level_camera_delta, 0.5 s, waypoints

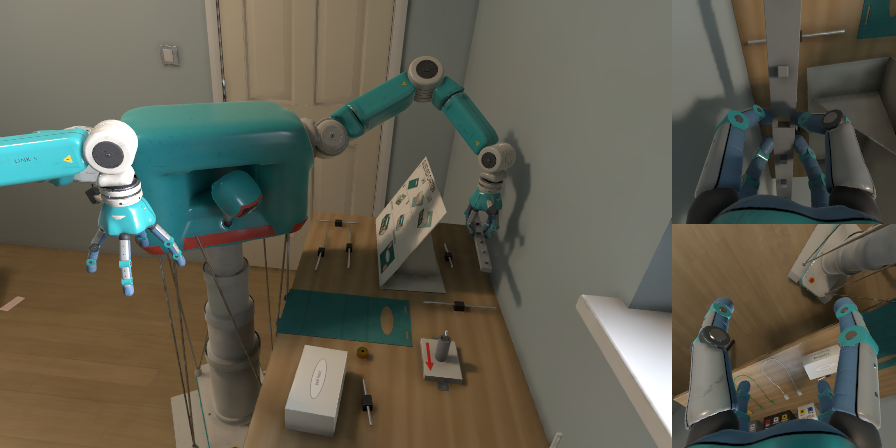R -327 448 634, 0 100 1, 98 0 20, 126, tips 0 -73 123, 72 0 123, 0 72 123, -72 0 123. L 422 582 1043, -1 100 1, -82 0 -57, 30, tips 0 21 122, 23 0 122, 0 -22 123, -22 0 123. Base. Camera 780, 2 49 87, 100 -5 0

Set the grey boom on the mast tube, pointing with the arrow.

R500500500 L445503320499501500485t500475485i465500475m500537474r534500475 B500500500
